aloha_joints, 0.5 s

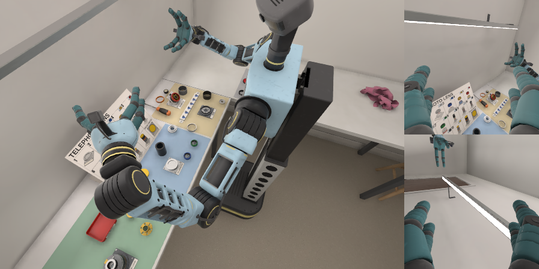R joints 33 34 -23 112 -32 40 108, 459 -47 536, 8 87 49, -6 -49 87, 112, tips 19 -66 131, 19 66 131, -19 66 131, -19 -66 131. L joints 18 60 53 103 120 -89 72, 378 412 603, 69 -72 -7, -72 -69 6, 112, tips 19 66 131, 19 -66 131, -19 -66 131, -19 66 131. Torso joints 785. Base. Camera 70 616 937, 21 -52 -83, -93 -37 0
[0.309, 1.049, 0.929, 1.799, 2.094, -1.558, 1.257, 1.00, 0.019, 0.066, 0.131, 0.019, -0.066, 0.131, -0.019, -0.066, 0.131, -0.019, 0.066, 0.131, 0.581, 0.602, -0.394, 1.959, -0.554, 0.696, 1.891, 1.00, 0.019, -0.066, 0.131, 0.019, 0.066, 0.131, -0.019, 0.066, 0.131, -0.019, -0.066, 0.131, 0.785, 0.000, 0.000, 0.000]

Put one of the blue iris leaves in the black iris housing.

[0.310, 1.049, 0.929, 1.800, 2.095, -1.558, 1.258, 1.00, 0.019, 0.066, 0.131, 0.019, -0.066, 0.131, -0.019, -0.066, 0.131, -0.019, 0.066, 0.131, 0.852, 0.448, -0.837, 1.710, -1.448, 1.306, 2.190, 1.00, 0.019, -0.066, 0.131, 0.019, 0.066, 0.131, -0.019, 0.066, 0.131, -0.019, -0.066, 0.131, 0.785, 0.000, 0.000, 0.000]
